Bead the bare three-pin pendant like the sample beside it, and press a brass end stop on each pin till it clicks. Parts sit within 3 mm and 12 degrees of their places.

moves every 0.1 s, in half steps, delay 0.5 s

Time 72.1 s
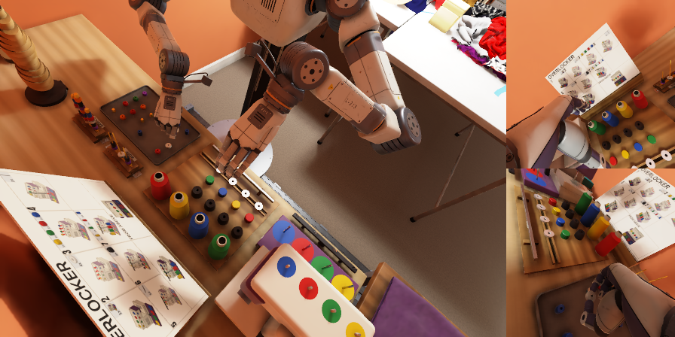C557 R480685390500600500497500400007t517530606i518561607m506543569r490541561l479540555e443639489 L525619334500600500566500575096t515512623i521394624m504394625r487393622l472396602e618605352

R408428465
R410446453
R414474438
R432516438
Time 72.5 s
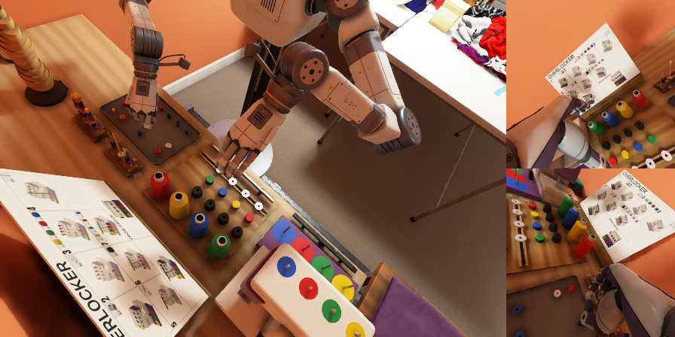C557 R461667384500600500497500400007t517531606i518561608m506544568r490541560l479541554e434629486 L525619334500600500566500575096t515512623i521394624m504394625r487393622l472396602e618605352

R461560458
R486580484
R498568498
R502540502
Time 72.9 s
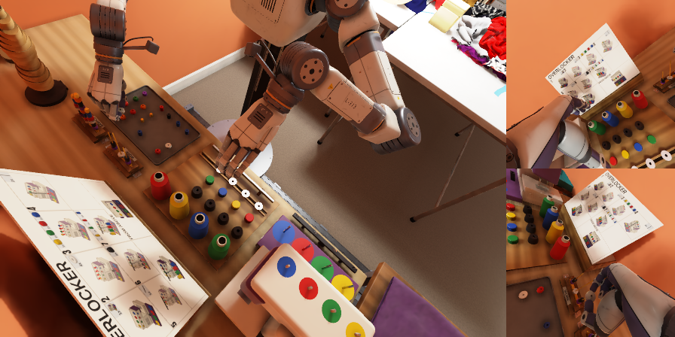C557 R443654376500600500497500400007t517531606i518561608m506544568r490541560l479541554e429620481 L525619334500600500566500575096t515512623i521394624m504394625r487393622l472396602e618605352

hold
R500504500
hold
hold
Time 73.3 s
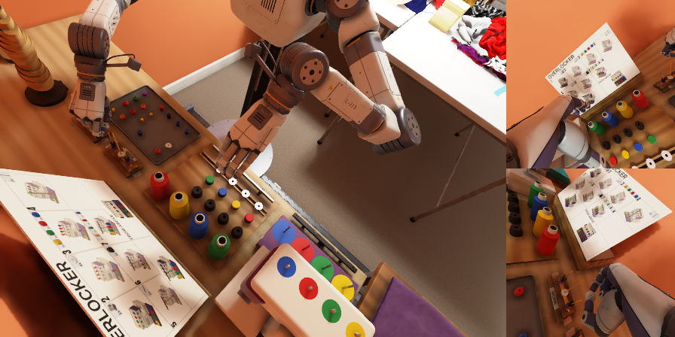C557 R436665369500600500497500400007t517531606i518561608m506544568r490541560l479541554e431620475 L525620334500600500566500575096t515512623i521394624m504394625r487393622l472396602e618605352

Ri501496498
R502504500
R502508500
R502510500
R500508500
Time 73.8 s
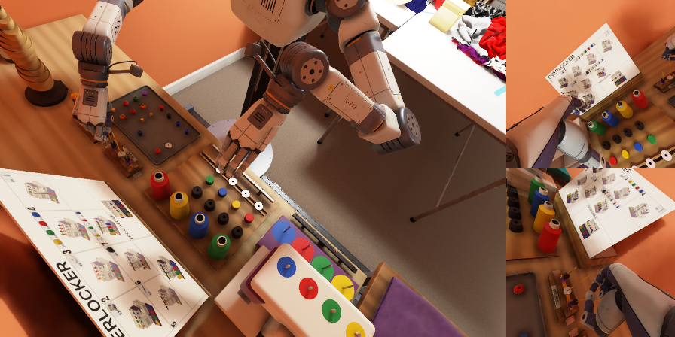C557 R436668369500600500497500400007t517531606i518561608m506544568r490541560l479541554e433622475 L525619334500600500566500575096t515512623i521394624m504394625r487393622l472396602e618605352

R498506500
R498506500
R500506500
R500506500
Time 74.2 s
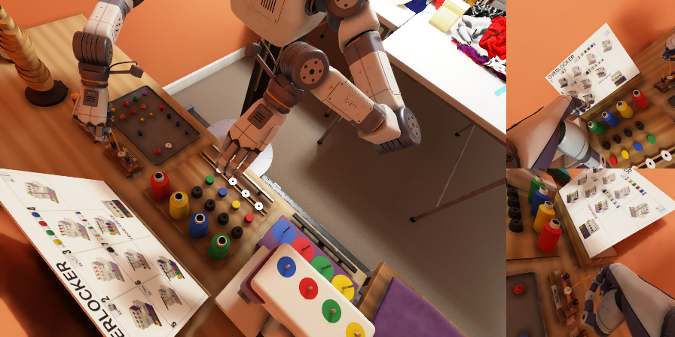C557 R436669369500600500497500400007t517531607i518561608m506544568r490541560l479541554e433623475 L525619334500600500566500575096t515512623i521394624m504394625r487393622l472396602e618605352

R500508500
R500508500
hold
hold
